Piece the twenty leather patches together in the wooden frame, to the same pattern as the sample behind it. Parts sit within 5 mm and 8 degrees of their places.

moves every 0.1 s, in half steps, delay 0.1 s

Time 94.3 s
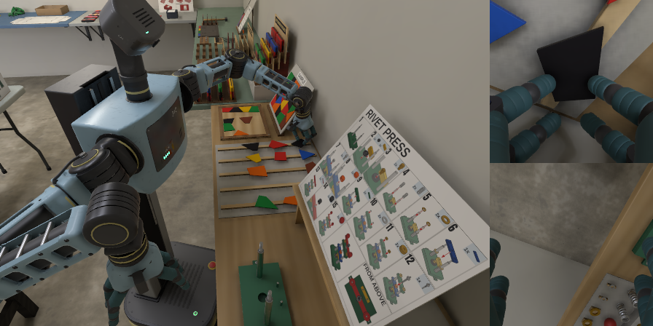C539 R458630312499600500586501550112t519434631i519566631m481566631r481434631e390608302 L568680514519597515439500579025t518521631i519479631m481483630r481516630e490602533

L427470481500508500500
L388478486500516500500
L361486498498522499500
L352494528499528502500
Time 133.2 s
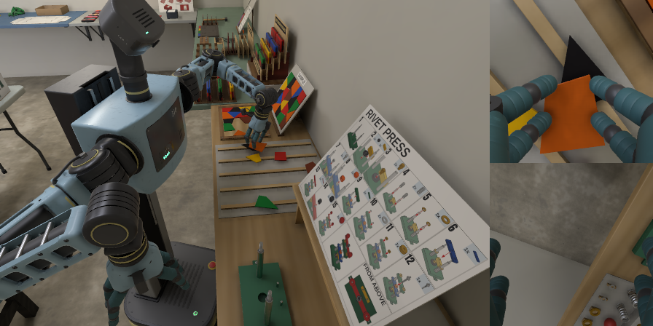C539 R458630312499600500586500550112t519434631i519566631m481566631r481434631e390608302 L511674504481597512556501583025t518522630i519481630m481474631r481526631e466605544

L511500678504598500500e405516506
L512500676504596500500e411508502
L512498676503594499500e422504498
L513500674503588499500e438500497
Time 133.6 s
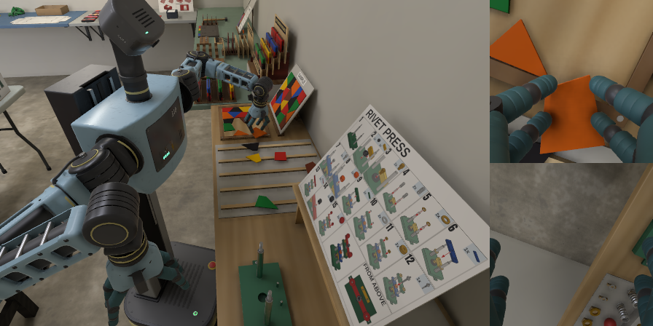C539 R458630312499600500586500550112t519434631i519566631m481566631r481434631e390608302 L513675532490597520591501542025t518522630i519481630m481474631r481526631e449608546

L512502670503580499500e456502496
L510508655505566498500e473502497
L509512633505552498500e486502498
L506520595503534497500
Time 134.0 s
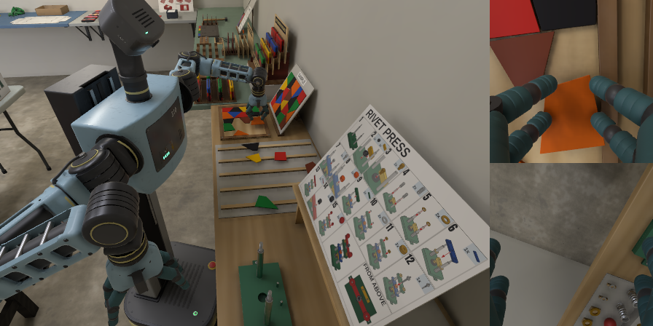C539 R458630312500600500586500550112t519434631i519566631m481566631r481434631e390609302 L516675559500597522600500500025t518522630i519481630m481475631r481526631e441608545

L503522558503520499500
L500518529
hold
hold
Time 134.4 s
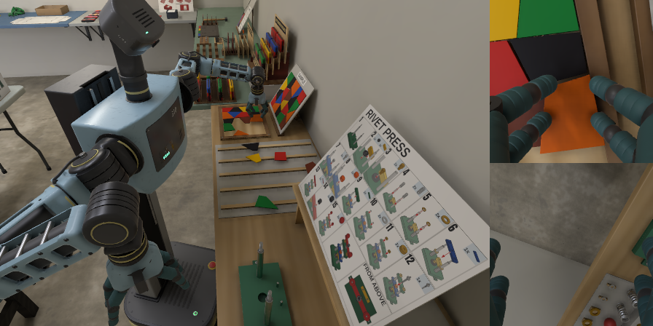C539 R458630312500600500586500550112t519434631i519566631m481566631r481434631e390609302 L516679569503597523599500488025t518522630i519481630m481475631r481526631e441608545

hold
hold
L500500496
L499502493500502500500
L499504493
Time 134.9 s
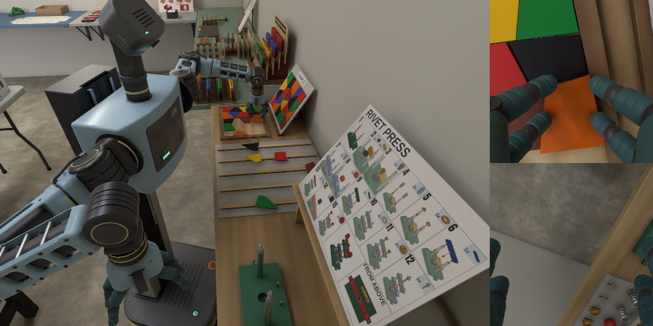C539 R458630312500600500586500550112t519434631i519566631m481566631r481434631e390609302 L516679569503597524599500488025t518522630i519481630m481475631r481526631e441608545

hold
L499504497
L500504500
hold
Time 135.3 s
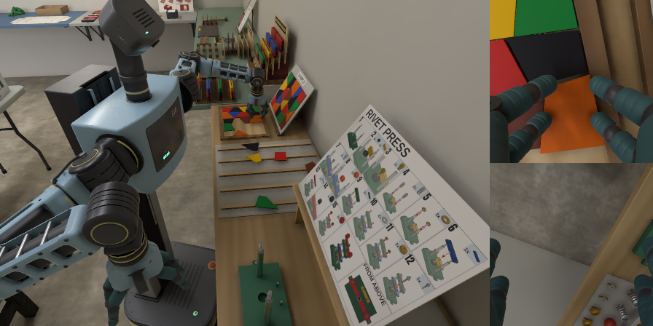C539 R458630312500600500586500550112t519434631i519566631m481566631r481434631e390609302 L516680568503597523599500487025t518522630i519481630m481475631r481526631e441608545

L501502503
L499500502t500503500i500496500m500502499r500498499
L499498502t500508501i500490501m500496500r500504500
Lt500512501i500486501m500492500r500508500
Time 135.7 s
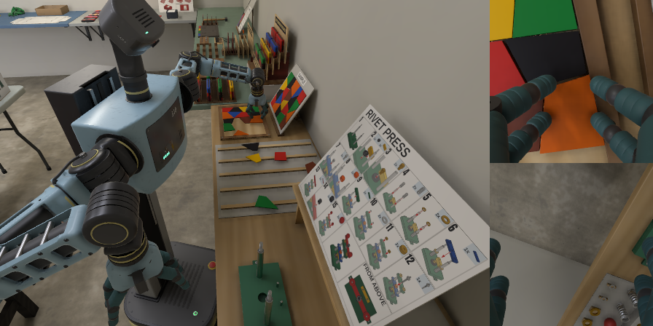C539 R458630312500600500586500550112t519434631i519566631m481566631r481434631e390609302 L516680569503597523599500487028t518524630i519479630m481474631r481526631e441608545

Li500488501m500491500r500509500
Lm500494500r500506500
hold
hold
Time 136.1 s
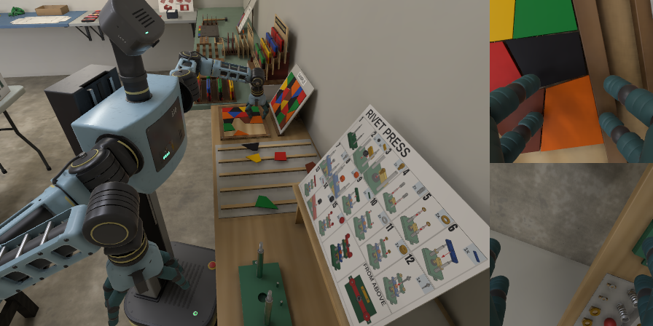C539 R458630312500600500586500550112t519434631i519566631m481566631r481434631e390609302 L516680569503597523599500487052t518534631i519466631m481466631r481534631e441608545

hold
L499488497
L499478493t500505500i500495500m500495500r500505500
L498470464498506499500
L498472431493514501500e486500498
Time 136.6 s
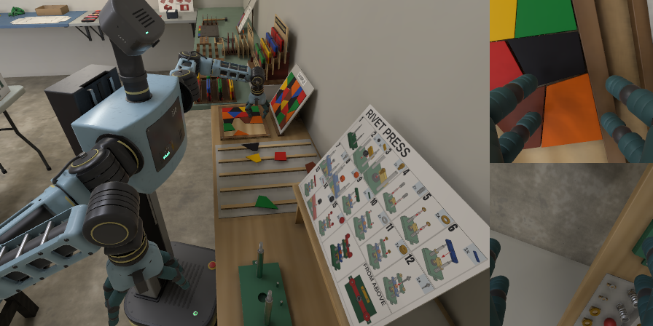C539 R458630312499600500586500550112t519434631i519566631m481566631r481434631e390609302 L516678568503597523599500487057t518537631i519464631m481464631r481536631e441608545

L498480392488528503500e484506497
L498490361481538504500e490508498
L496498341477548507500e504502500
L494502331474556510500e514500502
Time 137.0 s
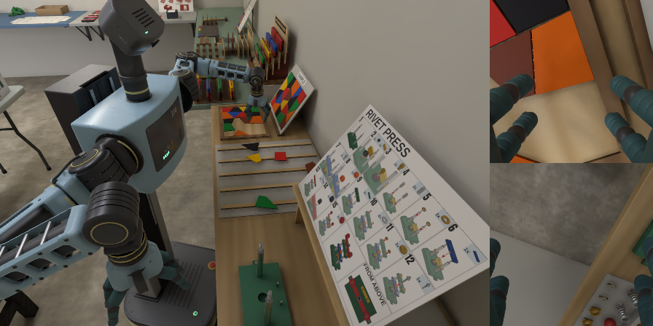C539 R458630312499600500586500550112t519434631i519566631m481566631r481434631e390608302 L516675551505599516596500472062t518539631i519461631m481461631r481539631e439608545

L491502328471562516500e531500505
L487500326470564517500
L485500327471564520500
L483498331472562523500
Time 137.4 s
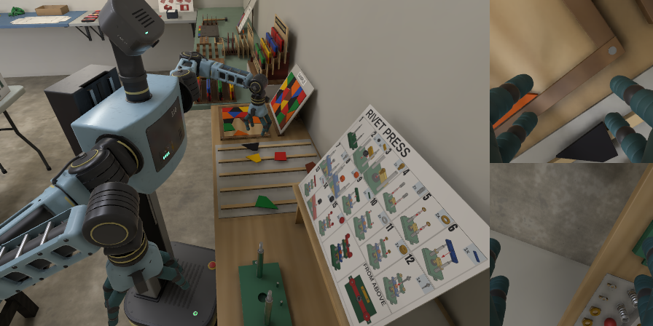C539 R458630312499600500586500550112t519434631i519566631m481566631r481434631e390609302 L515675523500600501581501442062t518539631i519461631m481461631r481539631e442608546

L482498334475560522500
L481496341480554522500
L483500357483544519500
L485502380489534515500
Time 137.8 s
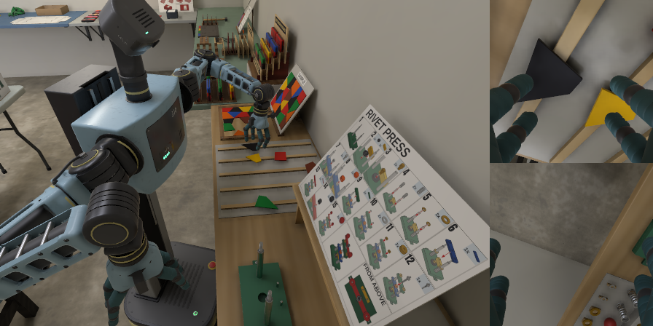C539 R458630312499600500586501550112t519434631i519566631m481566631r481434631e390609302 L512675496486599491558501418062t518539631i519461631m481461631r481539631e457606546

L490508415491522509500
L493512447495512507500
L496510474
hold
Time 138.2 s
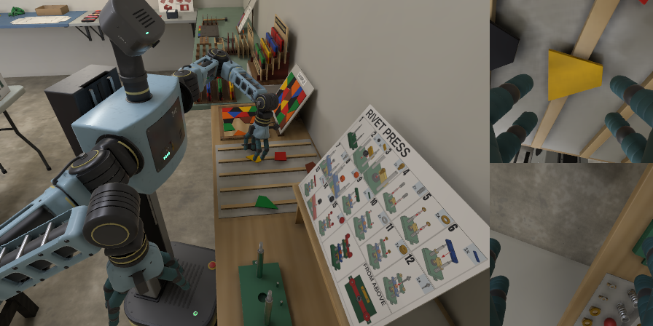C539 R458630312499600500586500550112t519434631i519566631m481566631r481434631e390609302 L511676482479597490547501412062t518539631i519461631m481461631r481539631e471605543

hold
L498500499
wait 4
L497500501
hold
hold
L490500498t500498500i500502500m500503500r500497500
L483502495t500496500i500505500m500506500r500494500
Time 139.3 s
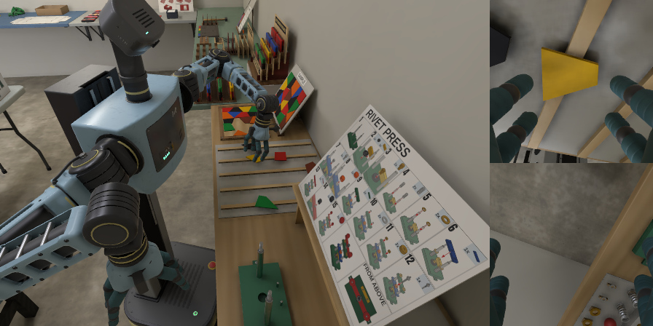C539 R458630312499600500586500550112t519434631i519566631m481566631r481434631e390609302 L511677481479597489547500412062t518539631i519461631m481461631r481539631e472605542

L479508493t500499500i500502500m500502500r500498500
L483512495t500496499i500506499m500506499r500494499
L488514497t500499500i500501500m500499500r500501500
L494514499t500495500i500506500m500505500r500495500
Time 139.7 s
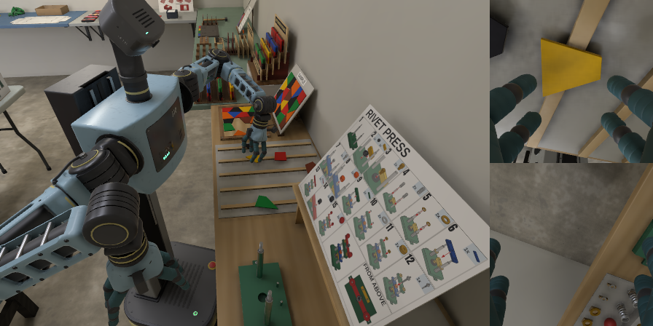C539 R458630312499600500586500550112t519434631i519566631m481566631r481434631e390609302 L508678480479597489547500412055t518536631i519465631m481465631r481535631e472605542

L497512501t500488500i500512500m500512500r500488500
L499506502t500488500i500512500m500512500r500488500
L501502503t500495500i500504500m500504500r500496500
Lt500497499i500506498m500505499r500495499
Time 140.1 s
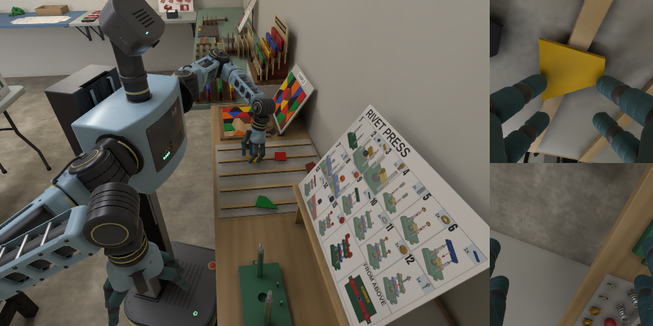C539 R458630312499600500586500550112t519434631i519566631m481566631r481434631e390609302 L507680480479597489547500412039t518528631i519472631m481473631r481528631e472605542

L501500503
L501500503i500505499
hold
L499496502
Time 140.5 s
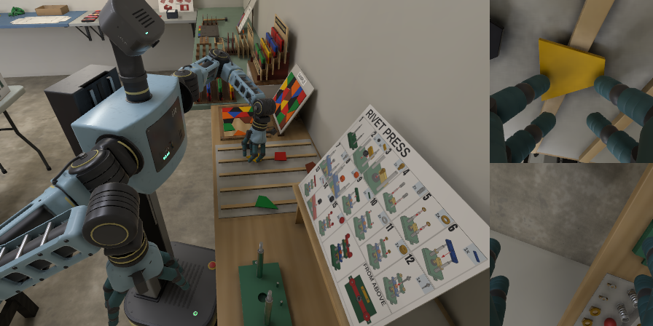C539 R458630312499600500586500550112t519434631i519566631m481566631r481434631e390609302 L508680480479597489547500412035t518526631i519475631m481479630r481521630e472605542

L499486502
L496476509500496500500
L492470534500480500500
L485472563498456499500e403508521
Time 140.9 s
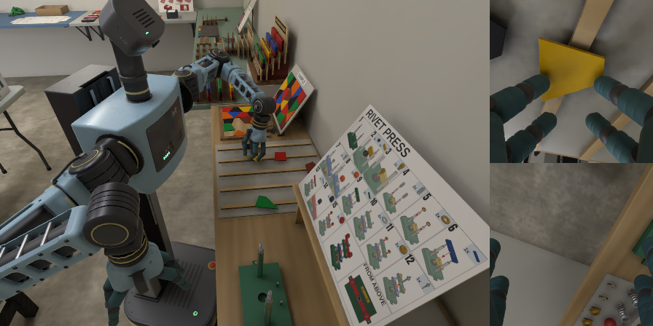C539 R458630312499600500586500550112t519434631i519566631m481566631r481434631e390609302 L508678481479597489547500412035t518526631i519475631m481479630r481521630e471605542

L481478592500426500500e369514523
L477488606500404500500e349522514
L478494608500390500500e351522500
L482498604500386500500e367516489
